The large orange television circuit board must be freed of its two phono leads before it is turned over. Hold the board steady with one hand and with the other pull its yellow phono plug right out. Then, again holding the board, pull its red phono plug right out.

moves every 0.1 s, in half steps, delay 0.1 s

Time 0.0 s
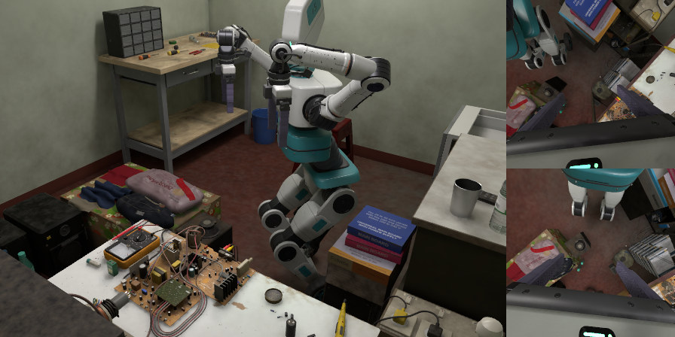C528 R476644654500600500520500402128e481590728 L521634557500600500520500402128e594585564

hold
L499500498
L496502495498498501500
L491504486495496504500
L484504477492494506500
L479504468490492510500
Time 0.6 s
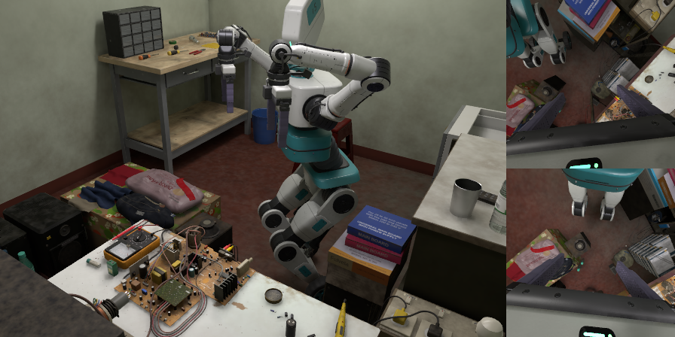C528 R476644654500600500520500402128e481590728 L520635556499600498522499402128e594585564

L473506458487490513500e503512487
L466506450483490517500e501516486
L460504442480488519500e501514489
L455500433478486521500e500514487
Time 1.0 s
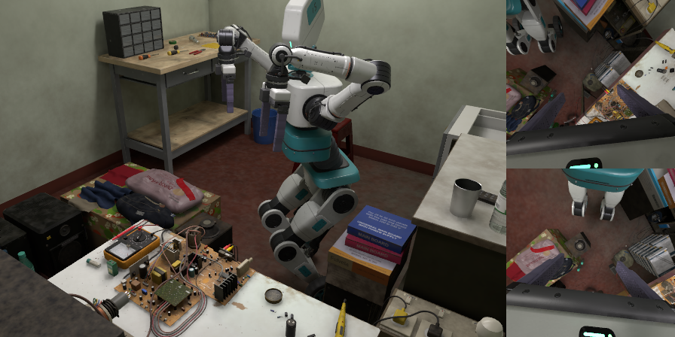C528 R476644654500600500520500402128e481590728 L514636547490599489529492405128e594587562

L450494427476486525500e500516484
L445490421473486530500e503520485
L441482416470488533500e504522483
L438474416470490535500e502522483
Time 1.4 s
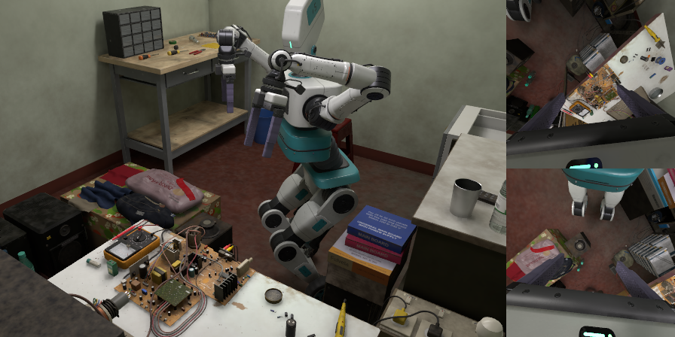C528 R476644654500600500520500402128e481590728 L503635531474592470541482411128e593590558

L434464417469492538500e500524482
L431454422468494540500e499526480
L429446429468498542500
L429438439466502544500
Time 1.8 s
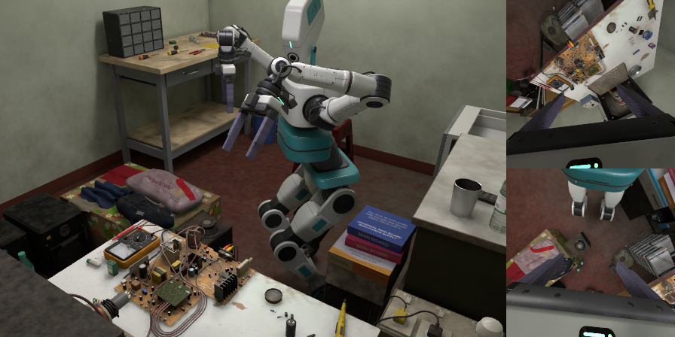C528 R476644654500600500520500402128e481590728 L489627513454573449553476418128e593595554

L426428452466508546500
L426422470466514546500
L427420487466518544500e498536478
L430420509466524541500e495534481
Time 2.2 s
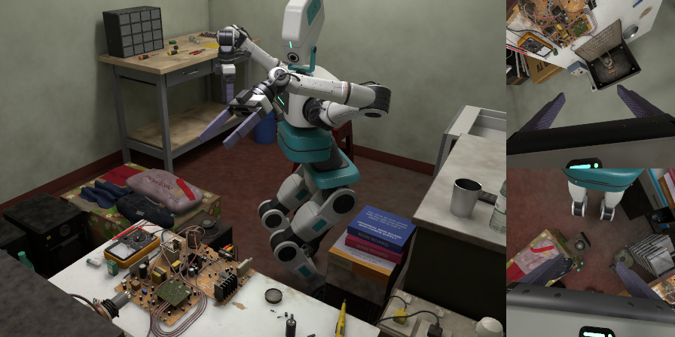C528 R476644654500600500520500402128e481590728 L473613503432540438557475421128e592602550

L432438528473528540500e493538479
L435486541491530539500e491546476
L440500547486534527500e490534482
L451464551452536508500e495502497
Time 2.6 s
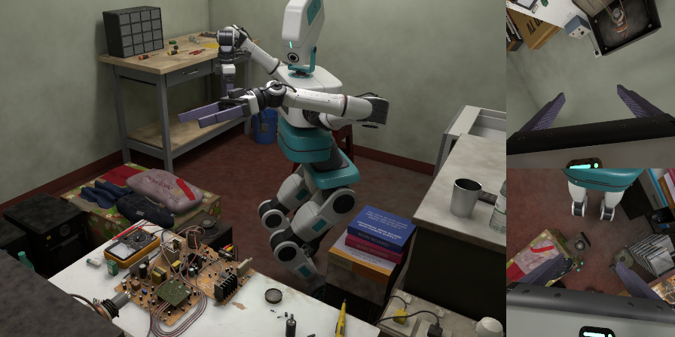C528 R476644654500600500520500402128e481590728 L457602509413505452546478414128e590611545

L463440556421536493500e496472511
L470454564407538481500e497462515
L474492569407538473500
L479524572411540467500
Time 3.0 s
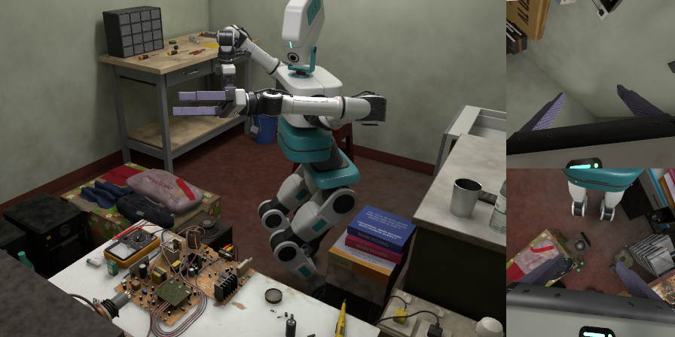C528 R476644654500600500520500402128e481590728 L450593520403492476523436427128e589606547

L485544582418544464500e485474510
L492560582426544460500e482480507
L505580563430540456500e481482505
L519592542433536454500e478482505
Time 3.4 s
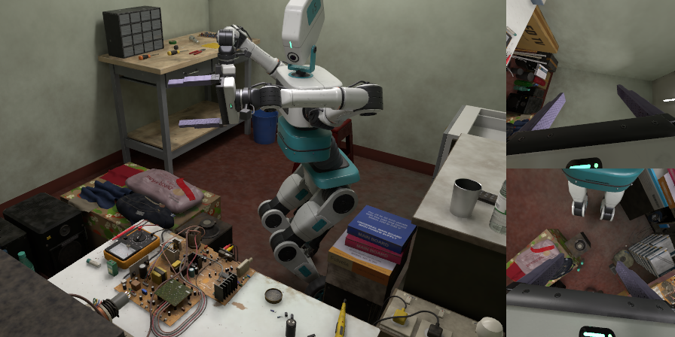C528 R476644654500600500520500402128e481590728 L446602537401514507485403479128e586599549

L531596516436530451500e478484505
L540594492441526450500e478484505
L551588474447520448500e478484505
L556578458452514449500e478486505
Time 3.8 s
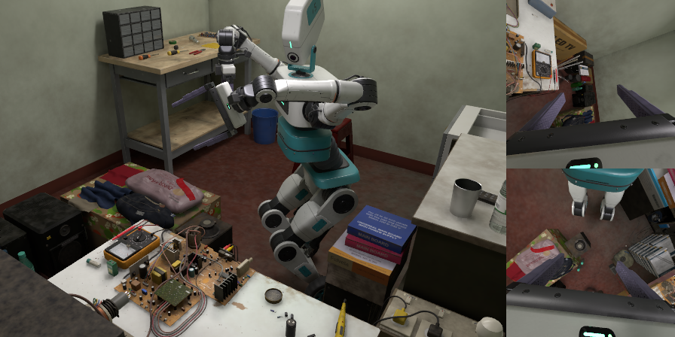C528 R476644654500600500520500402128e481590728 L453622541416553513453418532128e581595551

L560564450459508454500e480490504
L559550446464504457500e483494501
L558534444468498461500e484496500
L556524446472496466500e487496500
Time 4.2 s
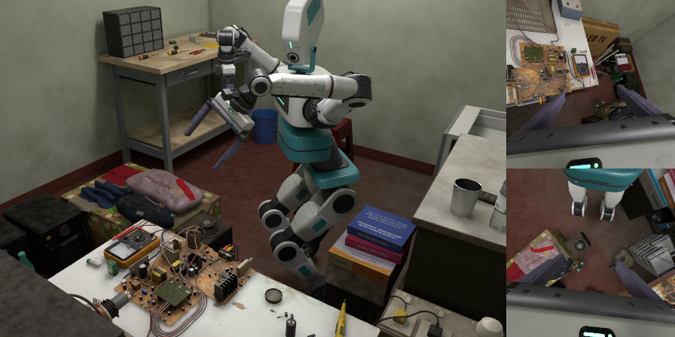C528 R476644654500600500520500402128e481590728 L467637529444582494431458559128e577593551

L553516448474494469500e488496502
L549508452477494472500e487496500
L542502457481494477500e490498500
L538500464485492482500e490498500
